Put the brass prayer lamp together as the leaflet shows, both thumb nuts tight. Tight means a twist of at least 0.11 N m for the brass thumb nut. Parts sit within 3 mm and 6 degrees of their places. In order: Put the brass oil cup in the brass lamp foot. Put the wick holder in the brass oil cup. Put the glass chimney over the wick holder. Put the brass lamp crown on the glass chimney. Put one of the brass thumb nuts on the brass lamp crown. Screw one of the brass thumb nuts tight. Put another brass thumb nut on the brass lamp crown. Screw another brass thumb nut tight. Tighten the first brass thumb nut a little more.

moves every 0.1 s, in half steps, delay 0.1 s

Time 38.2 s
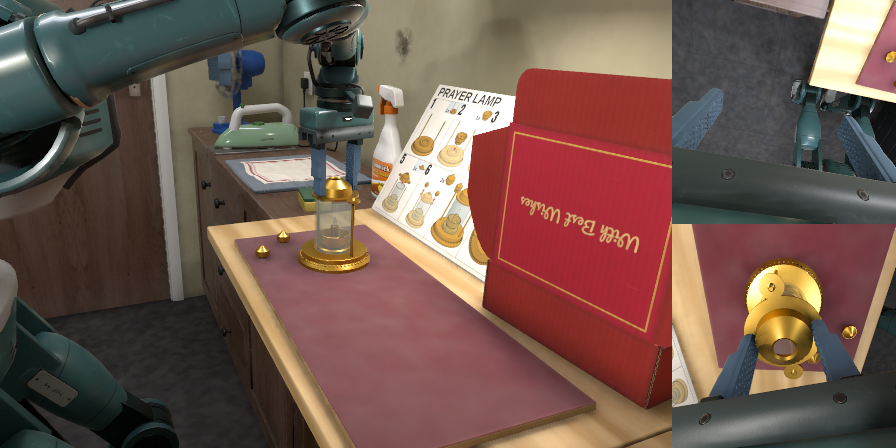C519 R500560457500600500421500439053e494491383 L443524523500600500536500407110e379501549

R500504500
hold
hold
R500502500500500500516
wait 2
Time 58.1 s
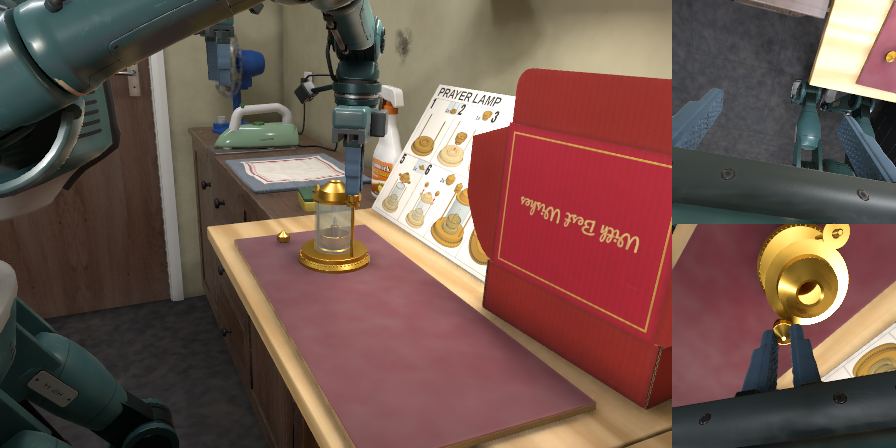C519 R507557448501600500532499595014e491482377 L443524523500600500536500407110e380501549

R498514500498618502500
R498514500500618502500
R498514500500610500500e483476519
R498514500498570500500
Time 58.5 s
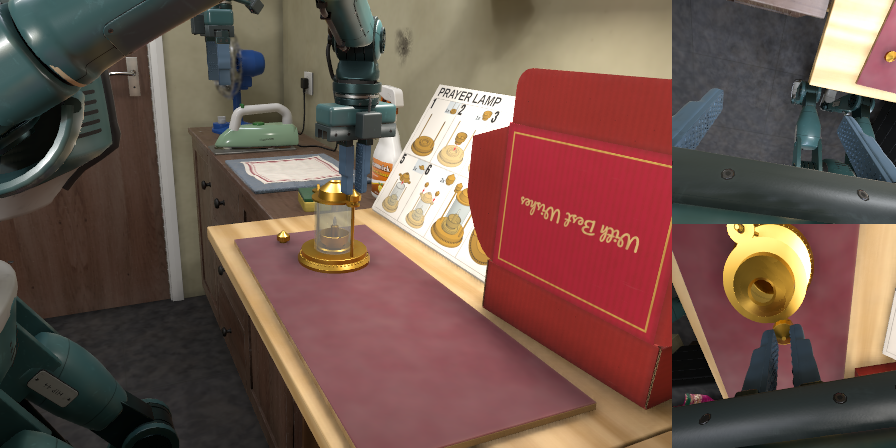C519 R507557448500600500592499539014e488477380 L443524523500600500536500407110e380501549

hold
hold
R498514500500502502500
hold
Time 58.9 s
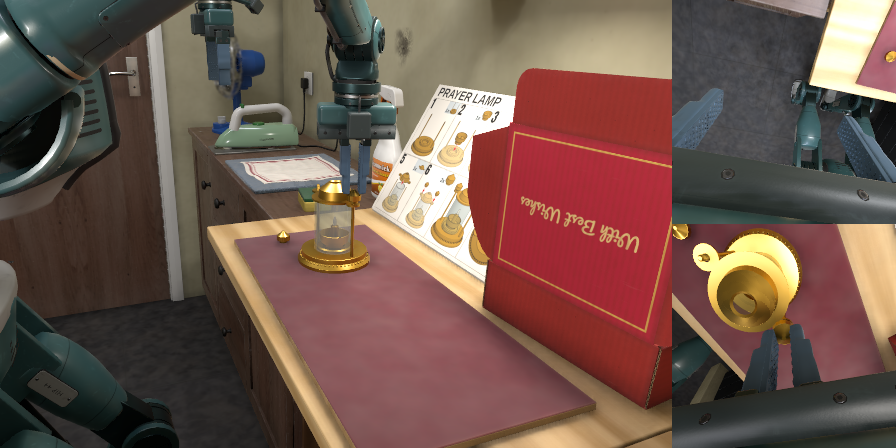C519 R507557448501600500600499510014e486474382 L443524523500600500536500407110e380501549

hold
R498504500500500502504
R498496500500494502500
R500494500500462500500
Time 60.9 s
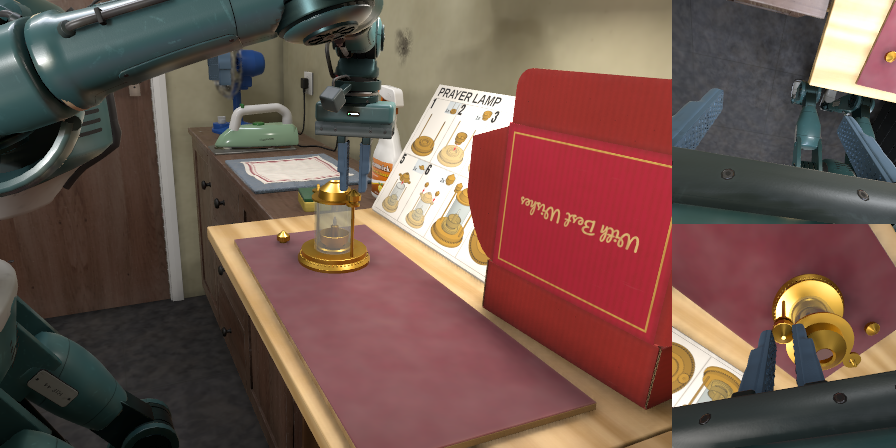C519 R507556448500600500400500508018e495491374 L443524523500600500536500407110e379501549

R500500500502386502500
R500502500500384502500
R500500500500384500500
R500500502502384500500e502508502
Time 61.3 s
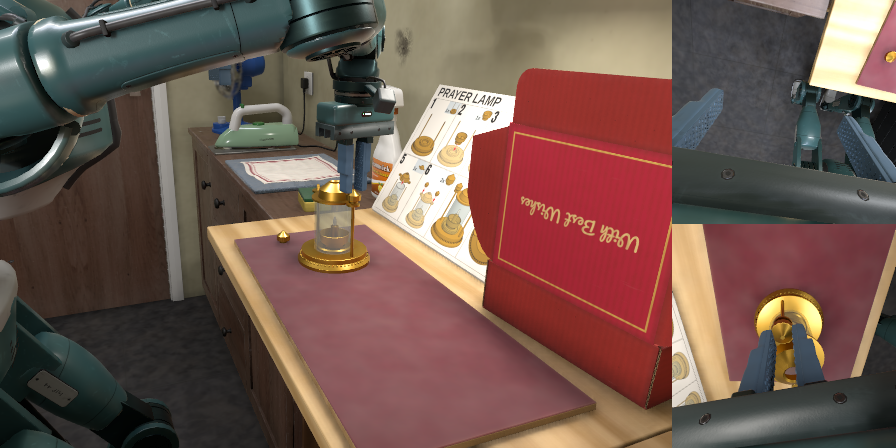C519 R507556448500600500427500432018e496495374 L443524523500600500536500407110e379501549

R500500500500384502500
R500500500500384500500
R500500500500384500500
R500502498500386502500
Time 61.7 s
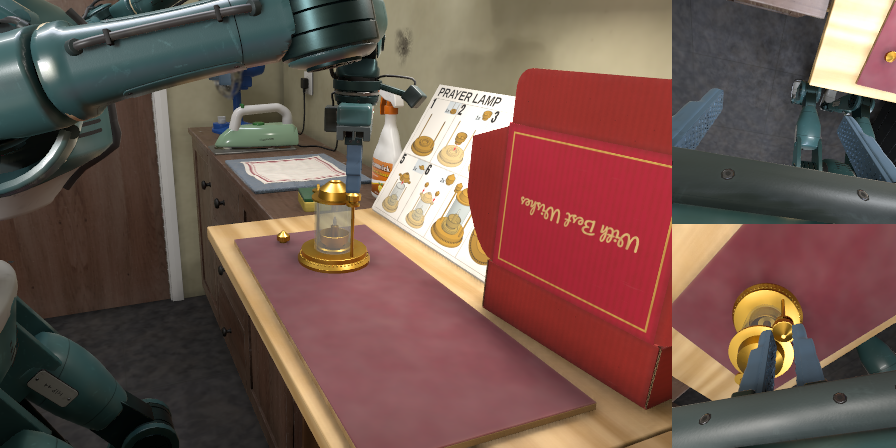C519 R507556448500600500502500400018e497497374 L443524523500600500536500407110e380501549

R500500500500386502500
R500504500502386502500
R500506500502392500500e502508500
R500504500500430500500
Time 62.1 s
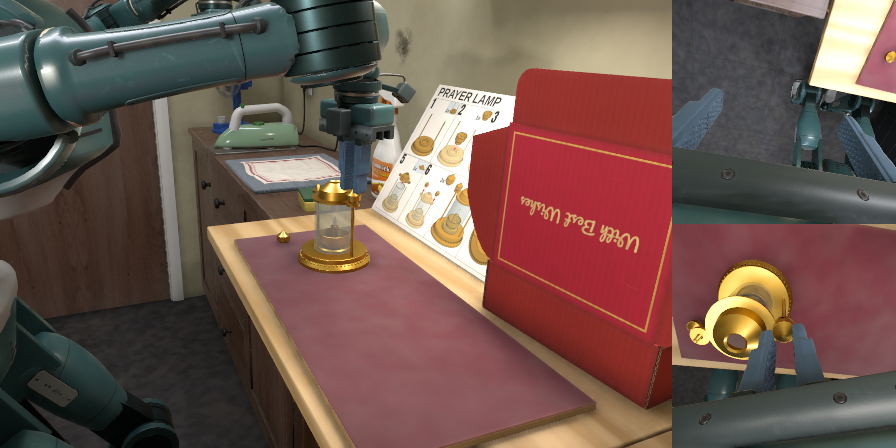C519 R507556448500600500575500434018e498501373 L443524523500600500536500407110e380501549

hold
R500500500500496500500
hold
hold
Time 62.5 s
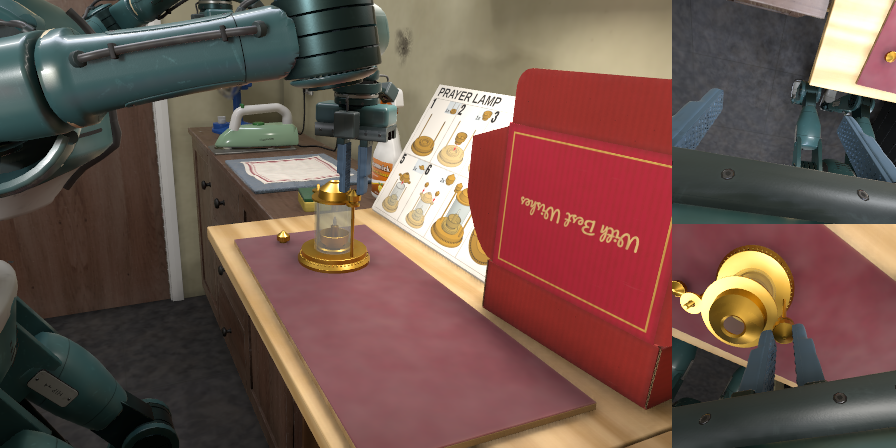C519 R507557448500600500592500460018e498501373 L443524523500600500536500407110e380501549

R500508500500500500493
R500514500500506500500
R498514500500540500500
R498516500498576500500
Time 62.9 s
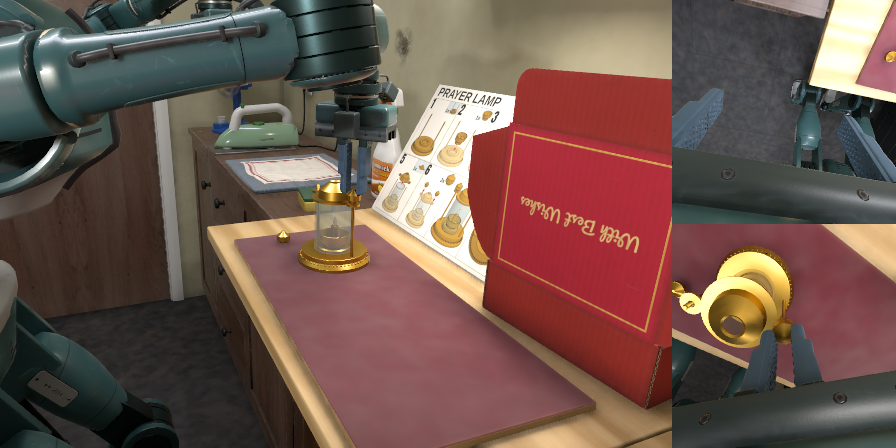C519 R507556448501600500591500459014e498501373 L443524523500600500536500407110e380501549

R498516500498600502500
R500516500498612502500
R500516500498616500500e498492500
R500516500498618500500e497486505
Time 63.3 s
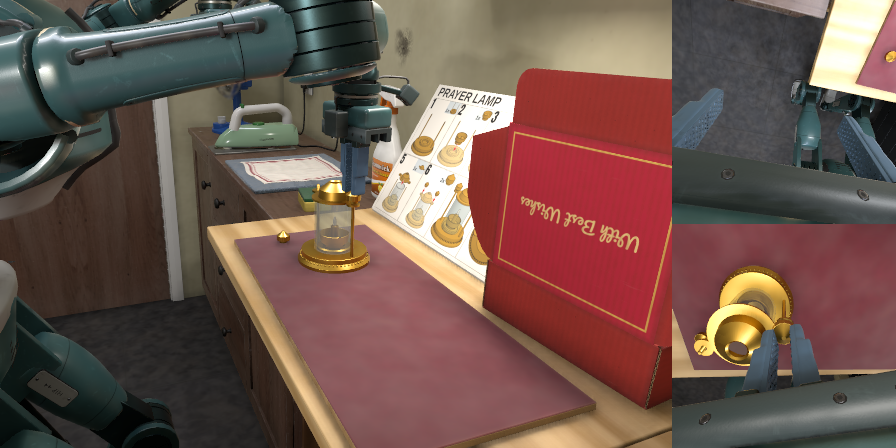C519 R507557448500600500548500412014e498500373 L443524523500600500536500407110e380501549

R500516500498618500500
R500516500498618500500
R500516498498616500500
R500516498500616500500
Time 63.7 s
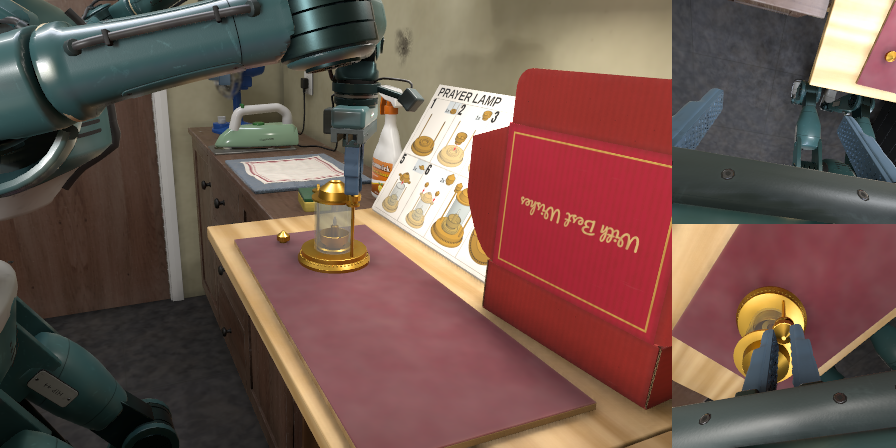C519 R507557448501600500467500406014e497497374 L443524523500600500536500407110e380501549

R500516498500618500500
R500516498498618500500e497488505
R500516498498616502500e495482507
R500516498498616502500e496488503
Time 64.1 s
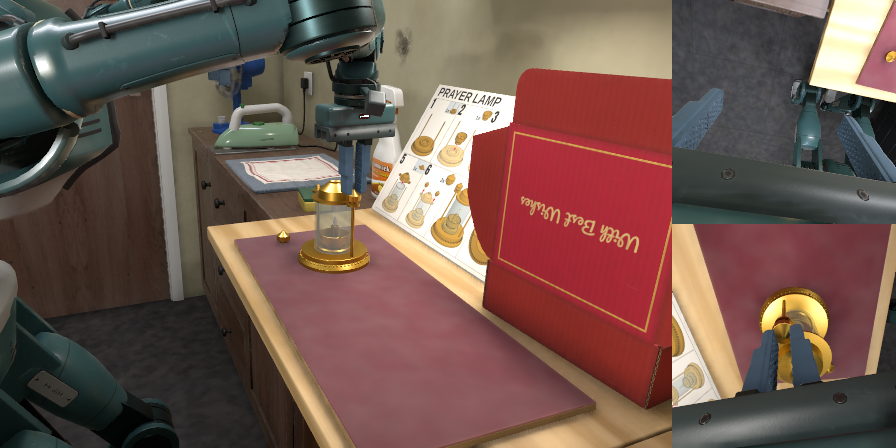C519 R507557448501600501408501461014e496494374 L443524523500600500536500407110e380501549

R498516498498616500500e497490505
R498516498498618500500
R498516498498618500500
R498516498498618502500
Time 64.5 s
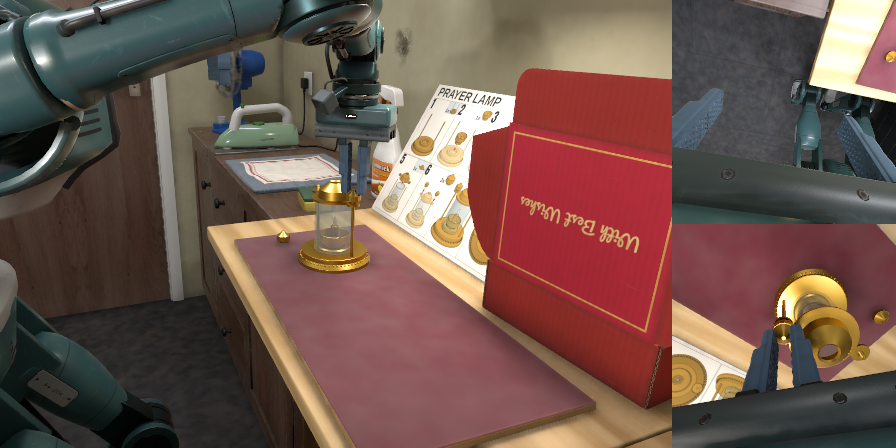C519 R507557448501600501409500542014e495491375 L443524523500600500536500407110e379501549

R498516498498616502500
R498516498498616500500e491482509
R498514498498618500500e490478512
R498514498498616502500e492482511
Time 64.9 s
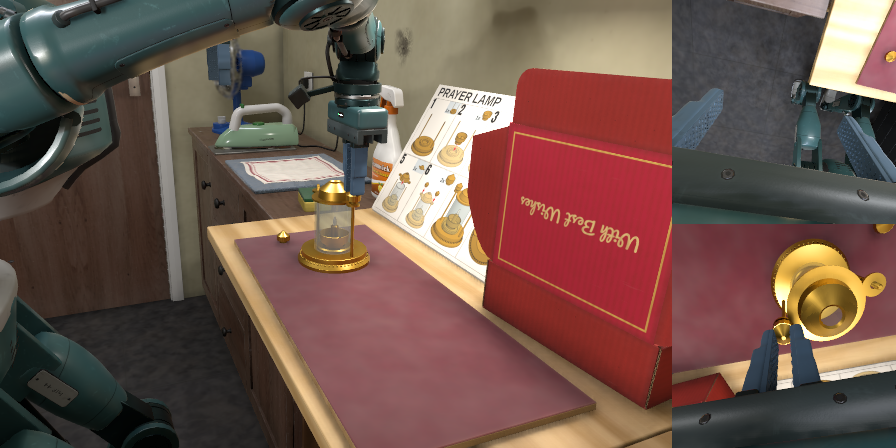C519 R507557448501600501470500596014e494487375 L443524523500600500536500407110e379501549

R498514498498616502500e492484511
R498514498498616502500e490482514
R498514500498618500500
R498514500498618500500
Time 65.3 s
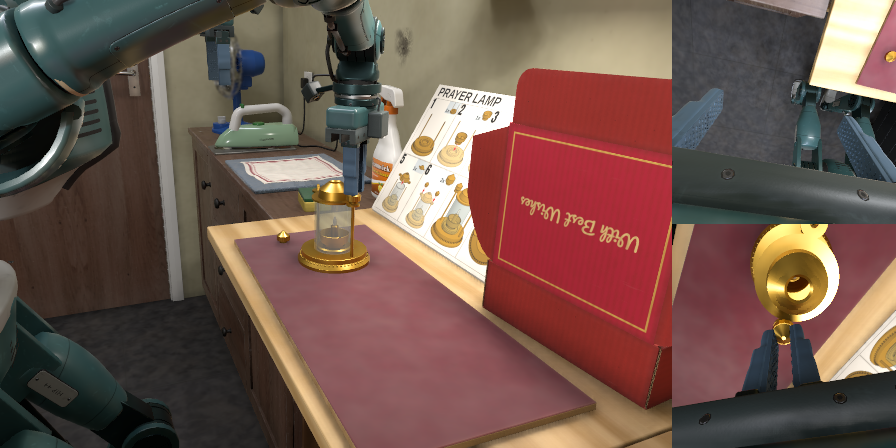C519 R507557448501600501551499586014e491482377 L443524523500600500536500407110e380501549

R498514500498616500500
R498514500498608502500
R498514500500570502500
R498514500500528502500
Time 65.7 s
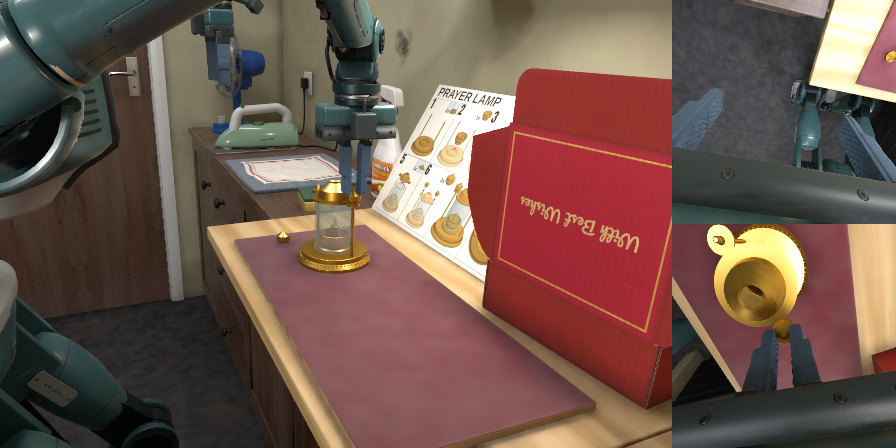C519 R507557448501600500598499522014e488477380 L443524523500600500536500407110e380501549

hold
hold
R498504500498500500504
R498496500498494500500
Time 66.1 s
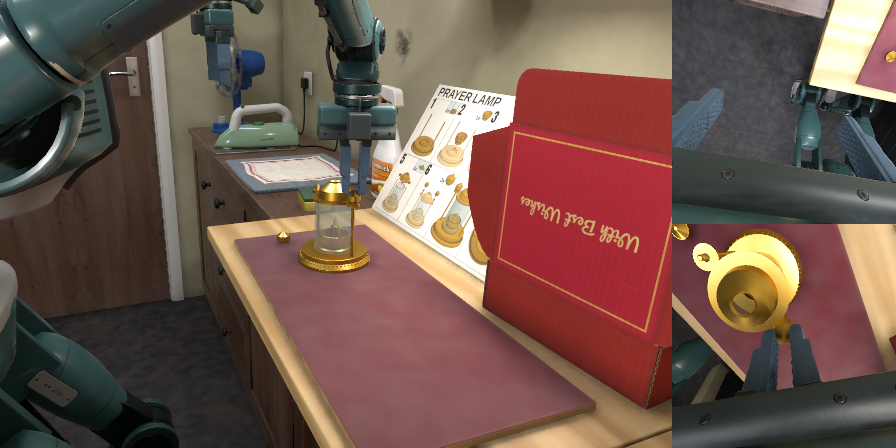C519 R507557448500600500600500510014e488477380 L443524523500600500536500407110e380501549

R500494500500460500500
R500494500502422502500
R500500500500398502500
R502500500500388500500
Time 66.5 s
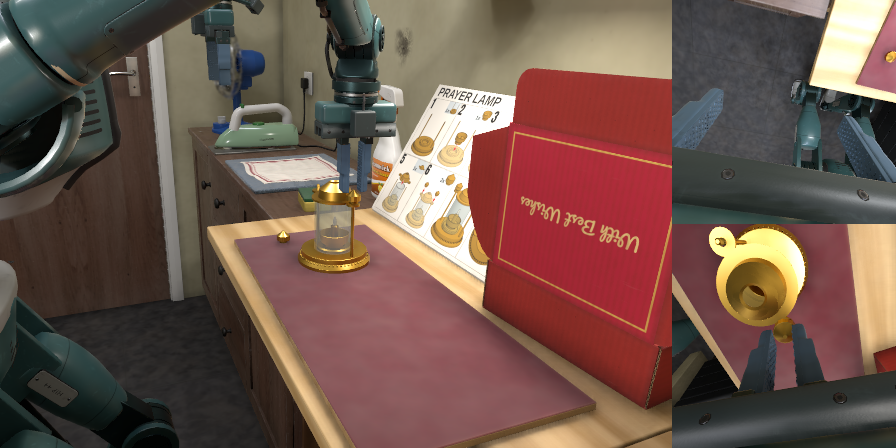C519 R507556448500600500593500537018e489478379 L443524523500600500536500407110e380501549

R500502500500384500500
R500502500500384500500
R500500500502386502500
R500500500502384502500e509518493
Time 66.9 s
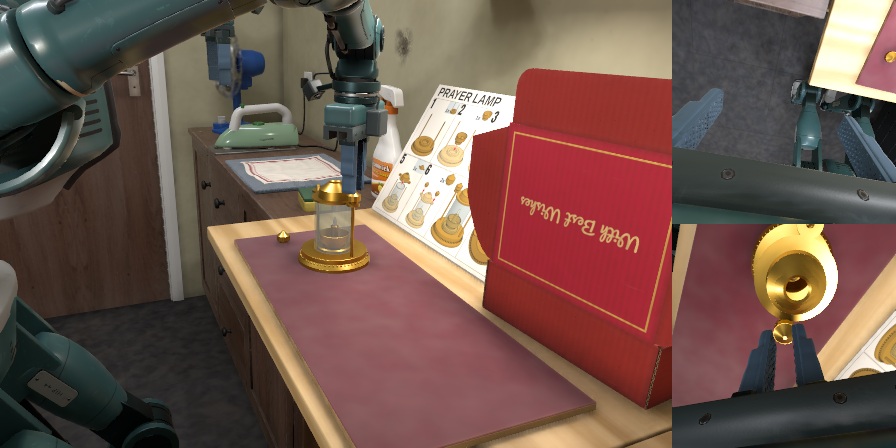C519 R507556448500600499536500593018e492484377 L443524523500600500536500407110e380501549

R500500500500384500500
R500500500500384500500
R500500500500386502500
R500502500502386502500
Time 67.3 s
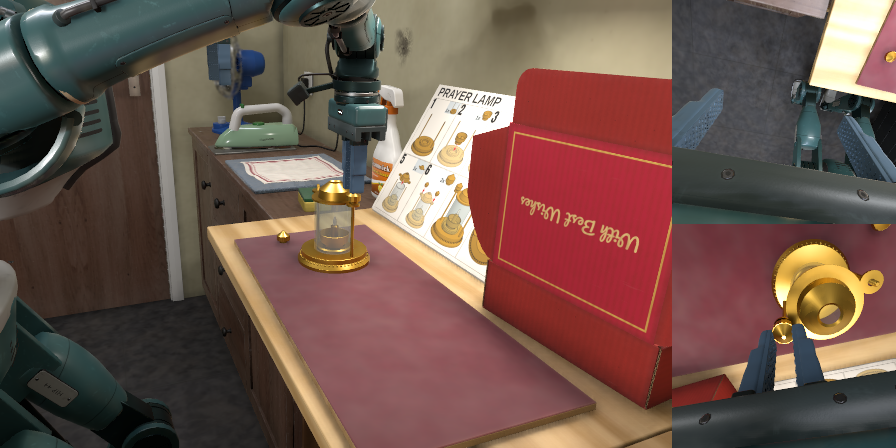C519 R507556448500600499455501589018e494488375 L443524523500600500536500407110e380501549

R500502500502384500500
R500500500500384500500e504510497
R500500500500384500500
R500500500500386502500
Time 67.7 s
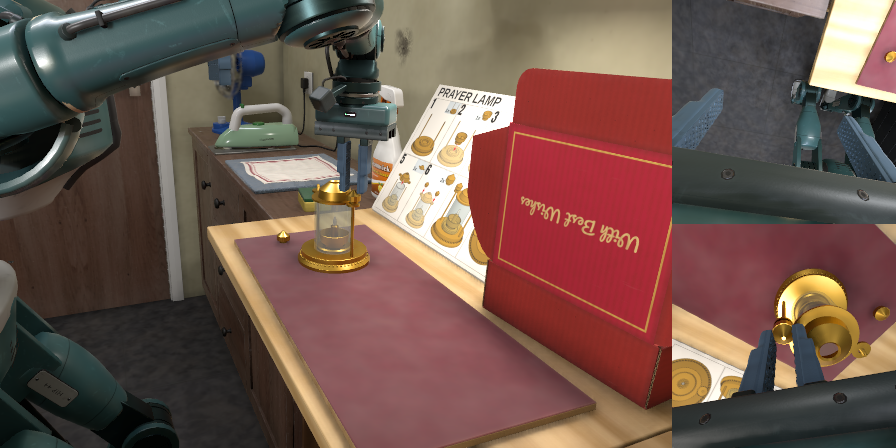C519 R507556448500600500404500527018e495492374 L443524523500600500536500407110e380501549

R500502500500386502500
R500502500500384502500
R500500500502384500500
R500500500502384500500e504512497
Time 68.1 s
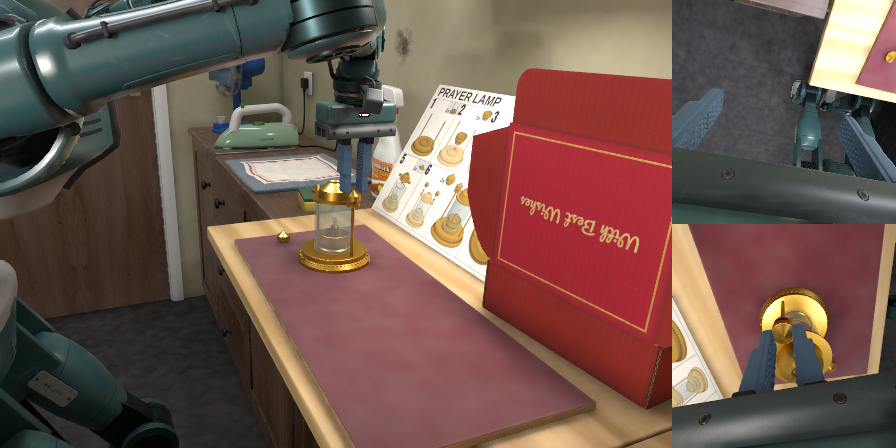C519 R507556448500600499416500447018e497495374 L443524523500600500536500407110e379501549

R500500500500386500500
R500500500500384502500
R500500500500384502500
R500500500500386500500e502510500
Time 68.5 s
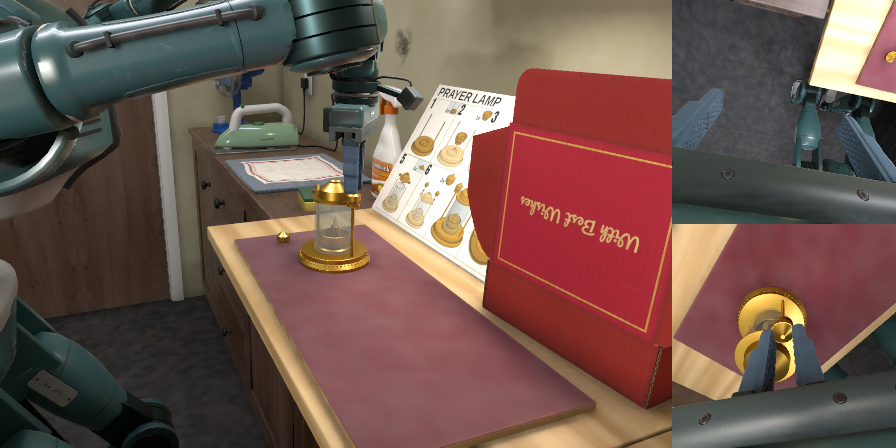C519 R507556448500600500483500401018e497498373 L443524523500600500536500407110e379501549

R498502500500384500500
R498502500500384502500
R502504500500384502500e502510498
R502504500502392502500
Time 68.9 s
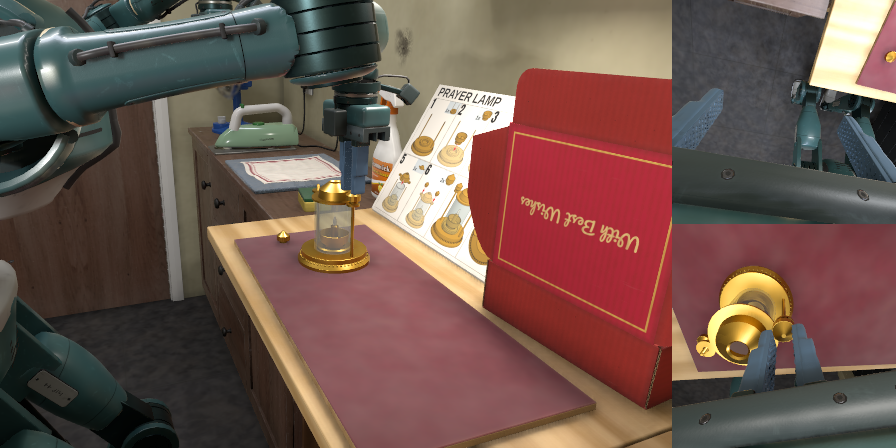C519 R507556448500600500562500421018e498501373 L443524523500600500536500407110e379501549

R500504500500432500500
R498502500500474500500
hold
hold
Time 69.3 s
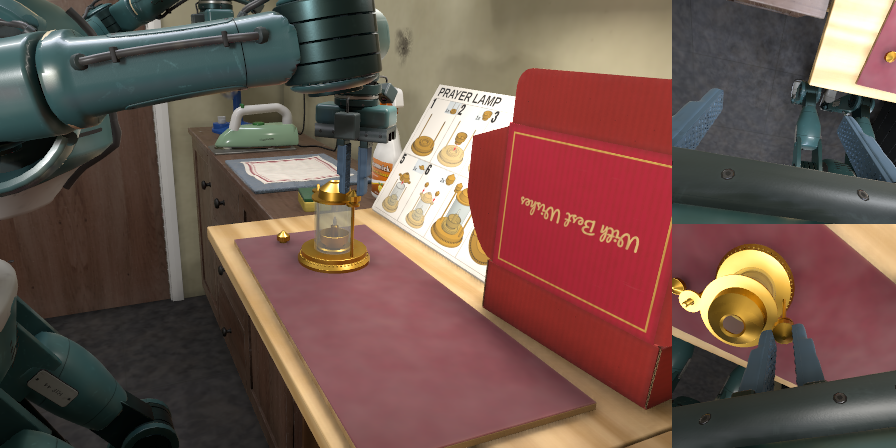C519 R507557448500600500593500462018e498502373 L443524523500600500536500407110e379501549

R500508500500500500493
R500514500500508500500
R498516500500542500500
R500516500498578500500
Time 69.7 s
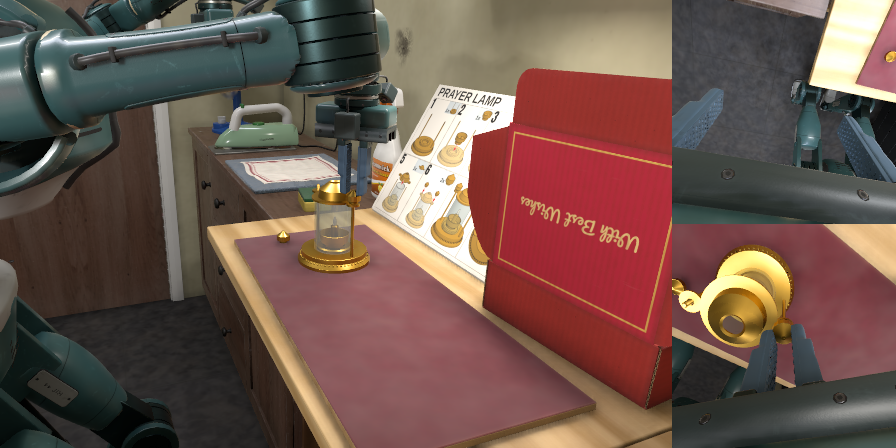C519 R507557448500600500592500460015e498502373 L443524523500600500536500407110e379501549

R500516500498604500500e498494502
R500516500498612500500e498492502
R500516500498616500500e498494502
R500516500498618500500e498496502
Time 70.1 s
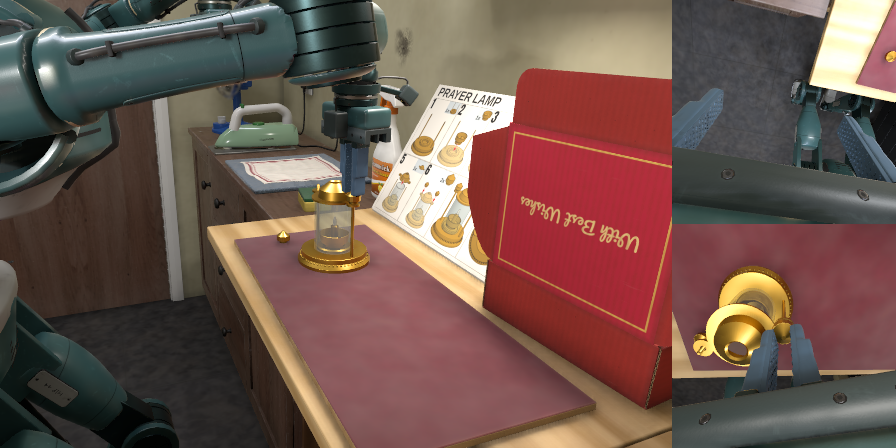C519 R507557448501600500548500412014e498500373 L443524523500600500536500407110e379501549

R500516500500618500500e498494502
R500516498500618500500
R500516498498618500500
R500516498498618502500
